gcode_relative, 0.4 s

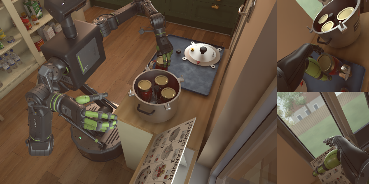R 476 -340 412, 69 68 -25, 72 -66 20, 96, tips 15 -12 123, 21 106 124, 4 106 125, -13 107 122, -28 104 102. L 433 225 132, 0 0 -100, -78 63 0, 84, tips 15 3 125, 24 -97 126, 7 -96 126, -10 -40 66, -21 -39 59. Base. Camera 737 -608 898, -32 56 -77, 89 45 -4

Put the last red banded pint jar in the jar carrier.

T2 G91 G1 X-0.5 Y0.0 Z-8.7 A0.0 B0.0 C0.0 S84.6
